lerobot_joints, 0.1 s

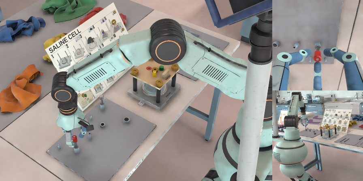R joints -38 44 73 -6 57 -20, 470 372 88, 0 0 -100, 49 87 0, 32, tips 0 -24 146, 21 12 146, -21 12 147. Torso joints 269. Base. Camera -181 870 1100, 43 -57 -70, -80 -60 -1
{"j1.pos": -37.6, "j2.pos": 43.7, "j3.pos": 73.2, "j4.pos": -6.4, "j5.pos": 56.8, "j6.pos": -19.7, "grip.pos": 23, "thumb_x.pos": 0.0, "thumb_y.pos": -24.0, "thumb_z.pos": 146.2, "index_x.pos": 21.2, "index_y.pos": 12.0, "index_z.pos": 146.3, "middle_x.pos": -20.6, "middle_y.pos": 11.9, "middle_z.pos": 146.6, "t1.pos": 268.8, "forward.pos": 0.0, "left.pos": 0.0, "turn_left.pos": 0.0}

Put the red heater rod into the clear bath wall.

{"j1.pos": -37.6, "j2.pos": 43.7, "j3.pos": 73.2, "j4.pos": -6.4, "j5.pos": 56.7, "j6.pos": -19.7, "grip.pos": 22, "thumb_x.pos": 0.0, "thumb_y.pos": -22.0, "thumb_z.pos": 146.2, "index_x.pos": 19.3, "index_y.pos": 11.0, "index_z.pos": 146.3, "middle_x.pos": -18.7, "middle_y.pos": 10.9, "middle_z.pos": 146.6, "t1.pos": 268.8, "forward.pos": 0.0, "left.pos": 0.1, "turn_left.pos": 0.0}
